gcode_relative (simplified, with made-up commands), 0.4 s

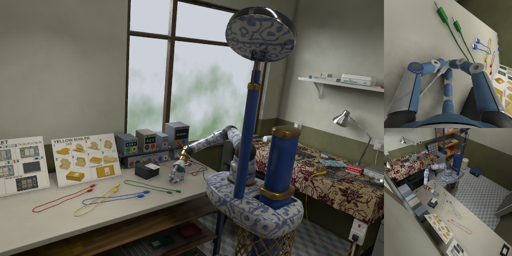R 465 167 21, -41 73 -54, 63 66 41, 11, tips 0 -16 146, 10 5 144, -12 8 145. Base. Camera -876 1146 818, 75 -61 -26, -61 -79 9

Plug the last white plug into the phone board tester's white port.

G91 G1 X-0.4 Y-0.8 Z-0.7 A2.0 B1.5 C-0.3 S11.2
M100 (index) 0.5 0.9 0.8
M100 (middle) -1.9 1.2 1.5
